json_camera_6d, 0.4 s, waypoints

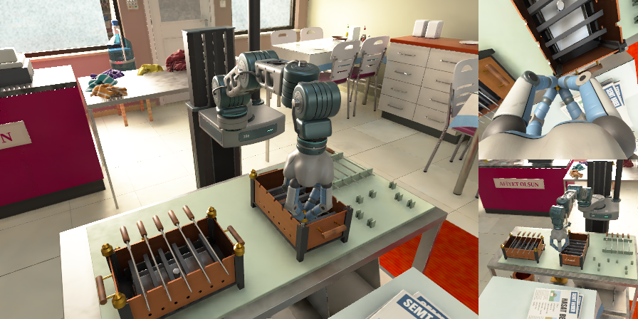R 150 117 718, 2 87 49, 68 34 -64, 9, tips 0 -13 156, 12 0 156, 0 14 157, -16 0 156. Base. Camera 623, -3 -87 -49
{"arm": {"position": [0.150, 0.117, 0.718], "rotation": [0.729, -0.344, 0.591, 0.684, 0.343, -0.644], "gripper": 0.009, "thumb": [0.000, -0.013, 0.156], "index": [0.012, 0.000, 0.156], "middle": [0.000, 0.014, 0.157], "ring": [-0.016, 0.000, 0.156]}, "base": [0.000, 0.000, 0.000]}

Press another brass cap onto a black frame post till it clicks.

{"arm": {"position": [0.150, 0.119, 0.717], "rotation": [0.728, -0.342, 0.593, 0.685, 0.338, -0.646], "gripper": 0.000, "thumb": [-0.001, -0.002, 0.151], "index": [-0.004, 0.000, 0.147], "middle": [-0.002, -0.006, 0.145], "ring": [0.004, 0.000, 0.145]}, "base": [0.000, 0.000, 0.000]}
